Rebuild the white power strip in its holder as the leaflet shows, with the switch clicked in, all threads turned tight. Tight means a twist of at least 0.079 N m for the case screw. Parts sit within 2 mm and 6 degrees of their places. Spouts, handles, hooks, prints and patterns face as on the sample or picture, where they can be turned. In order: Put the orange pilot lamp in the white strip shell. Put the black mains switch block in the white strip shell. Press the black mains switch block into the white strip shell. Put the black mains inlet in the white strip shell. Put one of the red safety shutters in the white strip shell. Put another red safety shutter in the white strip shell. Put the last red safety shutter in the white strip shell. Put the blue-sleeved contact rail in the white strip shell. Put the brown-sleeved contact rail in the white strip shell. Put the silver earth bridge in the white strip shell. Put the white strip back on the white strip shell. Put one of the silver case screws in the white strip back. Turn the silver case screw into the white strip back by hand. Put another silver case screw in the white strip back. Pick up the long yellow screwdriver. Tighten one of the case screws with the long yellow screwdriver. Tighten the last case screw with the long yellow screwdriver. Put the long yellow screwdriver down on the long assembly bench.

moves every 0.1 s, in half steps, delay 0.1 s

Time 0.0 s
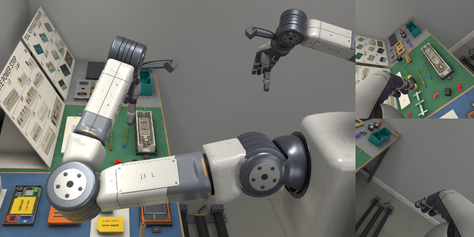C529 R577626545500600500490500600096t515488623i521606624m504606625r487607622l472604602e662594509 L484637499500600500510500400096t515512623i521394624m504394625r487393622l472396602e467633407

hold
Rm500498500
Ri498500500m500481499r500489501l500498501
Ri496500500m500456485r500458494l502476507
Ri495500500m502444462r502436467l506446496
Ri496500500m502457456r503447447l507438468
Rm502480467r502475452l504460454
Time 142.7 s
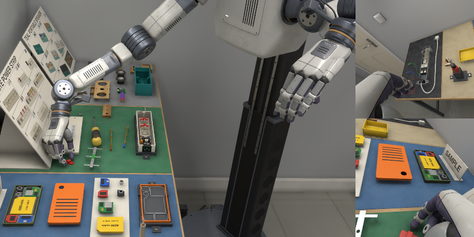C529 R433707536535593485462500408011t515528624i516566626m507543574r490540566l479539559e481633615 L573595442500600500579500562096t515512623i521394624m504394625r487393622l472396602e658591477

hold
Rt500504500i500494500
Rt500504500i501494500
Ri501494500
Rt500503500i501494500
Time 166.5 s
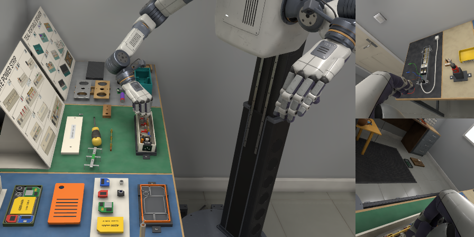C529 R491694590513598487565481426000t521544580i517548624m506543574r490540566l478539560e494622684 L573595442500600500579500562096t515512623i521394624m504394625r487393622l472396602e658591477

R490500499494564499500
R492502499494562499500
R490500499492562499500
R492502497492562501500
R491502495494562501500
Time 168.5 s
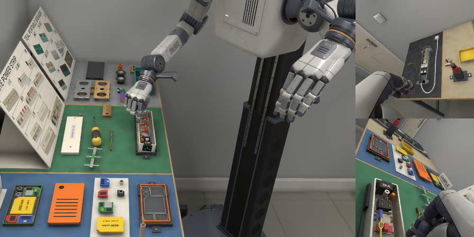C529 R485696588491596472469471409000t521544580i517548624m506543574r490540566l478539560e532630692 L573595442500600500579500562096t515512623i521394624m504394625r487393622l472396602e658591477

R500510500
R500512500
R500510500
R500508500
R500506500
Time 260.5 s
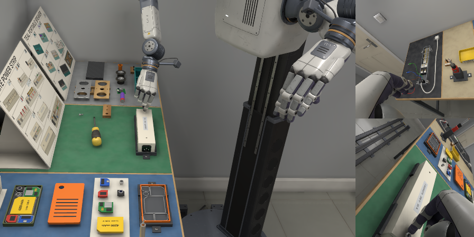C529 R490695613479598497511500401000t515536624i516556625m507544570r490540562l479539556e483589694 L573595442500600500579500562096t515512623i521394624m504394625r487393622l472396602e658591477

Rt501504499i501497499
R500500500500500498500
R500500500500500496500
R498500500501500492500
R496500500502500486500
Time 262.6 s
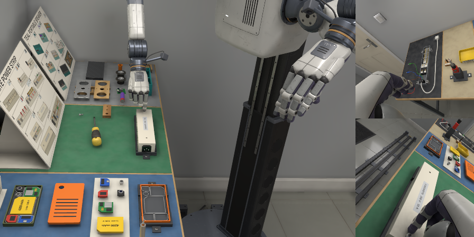C529 R489696613508600501511500401000t515536624i517556625m507544568r490541561l479540555e472582684 L573595442500600500579500562096t515512623i521394624m504394625r487393622l472396602e658591477

hold
R500502502
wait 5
Rt501502500i500498500
Rt500499500i500499500
Rt500498500i500502500
Rt500496500i500504500
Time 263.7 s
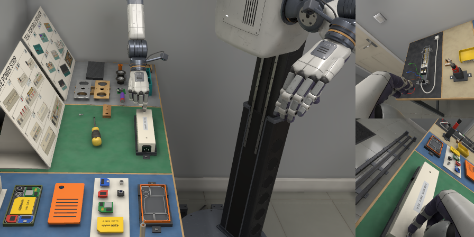C529 R489696613508600501511500401000t515536624i516557626m507544568r490541561l479540555e472582684 L573595442500600500579500562096t515512623i521394624m504394625r487393622l472396602e658591477

Rt500493500i499508499m500500502r500500501l500500501
Rt500494500i498509499m500499503r500500502l500499502
Ri498508499m500499503r500499504l500499504
Ri499503500m500499503
Ri500500501m500500502
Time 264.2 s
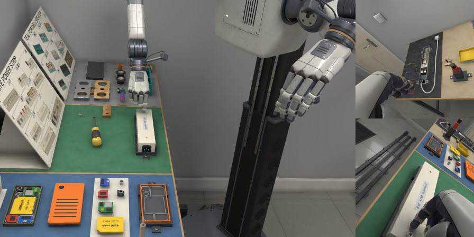C529 R489696613508600501511500401011t515529624i515567625m507543571r490540563l479539557e472582684 L573595442500600500579500562096t515512623i521394624m504394625r487393622l472396602e658591477

Rm500500502r500500502l500500501
hold
Ri500499500m500501502
R500500500i500499500
R500498500
R500492500i500498499
R500486500i500499500
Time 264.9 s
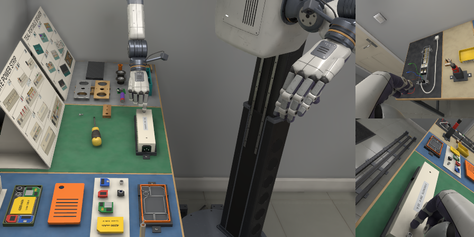C529 R489695613508600501511500401011t515528624i515566626m507543574r491540566l478539559e472582684 L573595442500600500579500562096t515512623i521394624m504394625r487393622l472396602e658591477

R504486498498500502500
R506490497499500506500i500501500
R502494502499500512500
R498496504500500514500
R497496506498500516500
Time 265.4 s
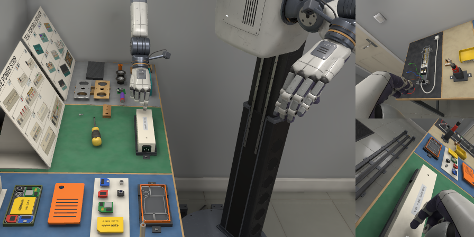C529 R489693613502600500511500401011t515528624i515565625m507543574r491540566l478539559e477583690 L573595442500600500579500562096t515512623i521394624m504394625r487393622l472396602e658591477

R496496502498500516500
R494498503498500518500
R494500501498500520500
R498500502498500516500
hold
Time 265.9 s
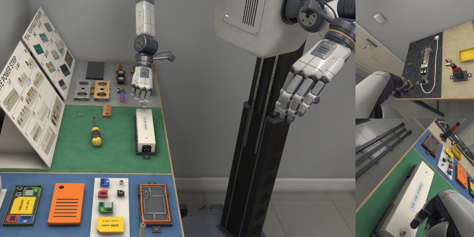C529 R488693614488599499511500401011t515528624i515565625m507543574r491540566l478539559e481585694 L573595442500600500579500562096t515512623i521394624m504394625r487393622l472396602e658591477

hold
hold
hold
R500500500t500497501i499504501
Rt500486502i499516502
Rt500472502i499530501
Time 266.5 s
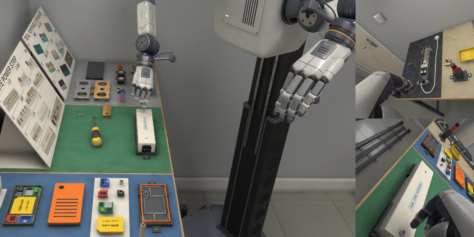C529 R488692614487599498511500401013t515527625i515567626m507543574r491540566l478539559e481585694 L573595442500600500579500562096t515512623i521394624m504394625r487393622l472396602e658591477

Rt500465499i500534498
Rt501472496i501525496
hold
Rt500493498
hold
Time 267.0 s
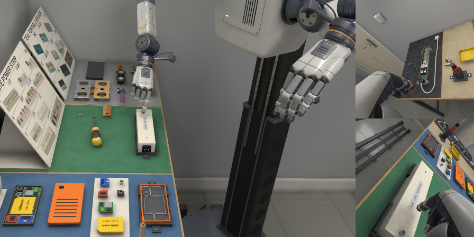C529 R488692614487599498511500401070t515488623i515601625m507543574r491540566l478539559e481585694 L573595442500600500579500562096t515512623i521394624m504394625r487393622l472396602e658591477

hold
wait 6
Re509506505
hold
hold
Re511508507
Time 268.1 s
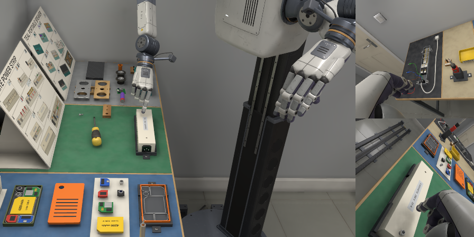C529 R488692614487599498511500401070t515487623i515601625m507543574r491540566l478539559e483585695 L573595442500600500579500562096t515512623i521394624m504394625r487393622l472396602e658591478

hold
Re515510510
hold
Re518510512
hold
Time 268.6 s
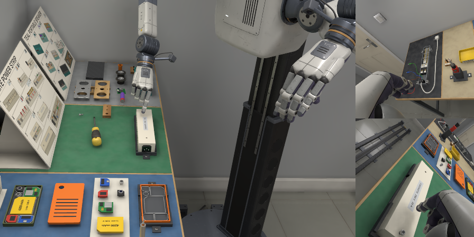C529 R488692614487599498511500401070t515487623i515601625m507543574r491540566l478539559e485587696 L573595442500600500579500562096t515512623i521394624m504394625r487393622l472396602e658591477

Re517510510
hold
Re519512512
hold
Re523516511
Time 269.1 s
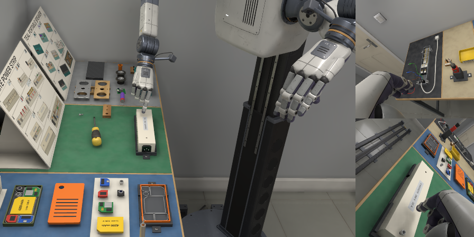C529 R488692614487599498511500401070t515487623i515601625m507543574r491540566l478539559e489589699 L573595442500600500579500562096t515512623i521394624m504394625r487393622l472396602e658591477

hold
Re530518515
hold
R500500500e536522516
R498500498500500502500e538524516
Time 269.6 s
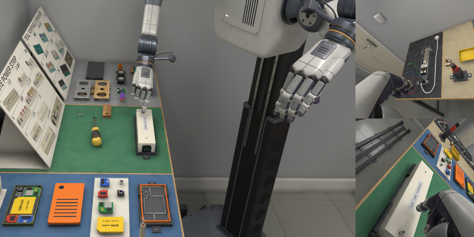C529 R488692614487599498511500401070t515487623i515601625m507543574r491540566l478539559e494592701 L573595442500600500579500562096t515512623i521394624m504394625r487393622l472396602e658591477

Re546530517
R500500500t500507501i500498500e542526513
R496500498t500516501i500489500e523516505
R488500499500498498500t500516499e492498497
R471502497500492496500t500514494e452480481
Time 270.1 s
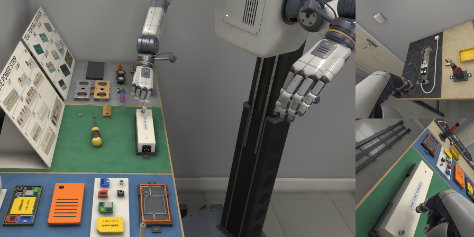C529 R488692614486599498511500401055t515498624i515593627m507543574r491540566l478539559e501597704 L573594442500600500579500562096t515512623i521394624m504394625r487393622l472396602e658591477

R455502497501488494500t501512487i500492489
R439504499503486494500t501511485i501488482
R432504502503486492500t501511488i501489484e463498476
R430502500501486490500t501512494i501491491
R429500498501484488500t501511498i501490498
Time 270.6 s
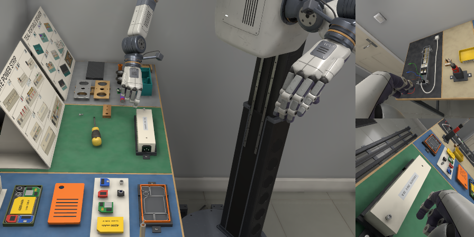C529 R475693613492600499521501402028t516517608i516577609m507543574r491540566l478539559e490595698 L573595442500600500579500562096t515512623i521394624m504394625r487393622l472396602e658591477

R425502497501482490500t501510499i501488499
R425504495503480490500t500500499i500499499m499500499r500500499
R423504495503482490500t500499499i500501499m500500497r500500497l501500498
R423504495505482489500t500502500i500497500m499500500r499500500l500500501
R423504499505482491500t500497500i501495500l501500500
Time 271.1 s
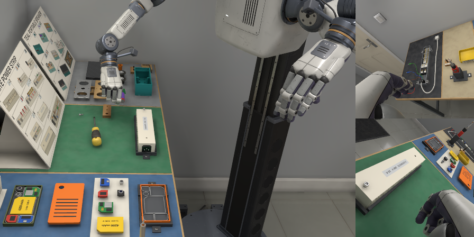C529 R458694612501600500535499406017t517525606i517570607m506543573r491540564l479539558e488609689 L573595442500600500579500562096t515512623i521394624m504394625r487393622l472396602e658591477

R425504499505482491500t500498500i501494500m500500499r500501499l500500499
R425502499505482491500t500501500i500500501m500500501r500500501l500500501
R425504497505482491500t500504499i500499499m500500499r500500499l500500499
R423504495507482491500t501505500i499500500m500500502r500500502l500500501
R423504495507482491500t500501499i500497499m500500501r500500501
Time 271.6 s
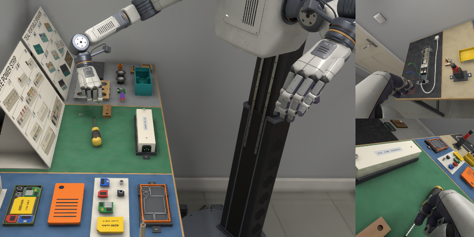C529 R440695612508600504549499413012t517527606i518565607m506543573r490540565l478539559e479618672 L573595442500600500579500562096t515512623i521394624m504394625r487393622l472396602e658591477

R429504496507482491500t500501500m500500498r500500498l500500499
R439504497505484493500i500499500m500501500r500500501l501500500
R453502497505488495500t500502500i500498500m500500498r500500498l501500499
R468502500t501501501i500501501m500500502r500500502l500500501
R482502502504496500500r500500501l500500501
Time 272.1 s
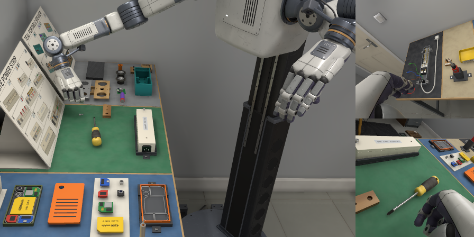C529 R426695611514599509559499420009t517529606i518563607m506543573r490540565l479539558e470619653 L573595442500600500579500562096t515512623i521394624m504394625r487393622l472396602e658591477

hold
Ri500501500
hold
R500500500
R500502500
R502508500498500500500
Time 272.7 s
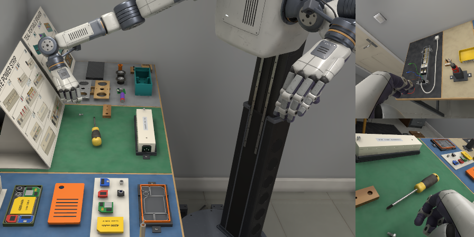C529 R424696611514598511561500421009t518529607i518565608m506543574r490540566l479539559e469618648 L573595442500600500579500562096t515512623i521394624m504394625r487393622l472396602e658591477

R506520501498500498500
R512538503496500496500
R517552504496498496500
R517556504496498496500
R515552504496498496500
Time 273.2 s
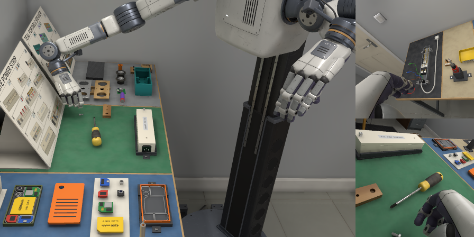C529 R426703612516598508561497421009t518529607i518565608m506543574r490540566l479539559e469621642 L573595442500600500579500562096t515512623i521394624m504394625r487393622l472396602e658591477

R510538503
R508526501e488486431
Re490488453
R502504500
hold
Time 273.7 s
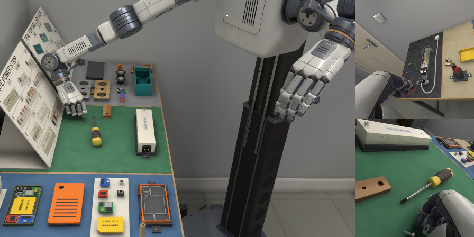C529 R428710612517598506562494421009t518529607i518565608m506543574r490540566l479539559e467619628 L573595442500600500579500562096t515512623i521394624m504394625r487393622l472396602e658591477

hold
hold
hold
R500502500
R498504500496502504500e514520555
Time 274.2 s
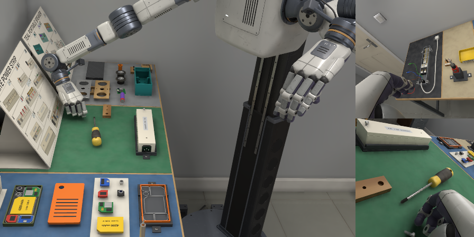C529 R428710612517598506562495421009t518529607i518565608m506543574r490540566l479539559e467619628 L573595442500600500579500562096t515512623i521394624m504394625r487393622l472396602e658591477

R498502500493502509500
R498500504491502513500
R500500502493502511500
R500506500
R500508496
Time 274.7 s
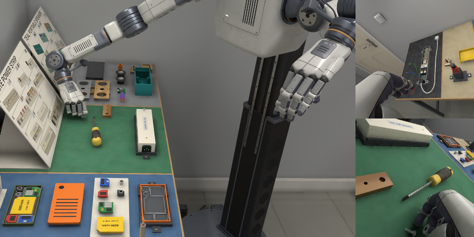C529 R428711612510600502561495421009t518529607i518565608m506543574r490540566l479539559e472624644 L573594443500600500579500562096t515512623i521394624m504394625r487393622l472396602e658591477

hold
hold
hold
Rt499500500
hold
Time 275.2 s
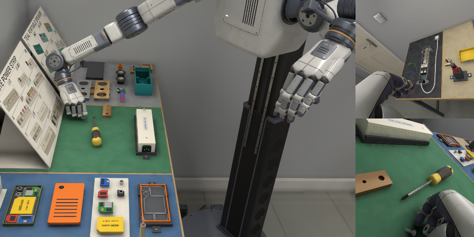C529 R428712612510600502561495421009t518529607i518565608m506543574r490540566l479539559e472624643 L573595442500600500579500562096t515512623i521394624m504394625r487393622l472396602e658591477

hold
hold
R500502500
hold
R500504500
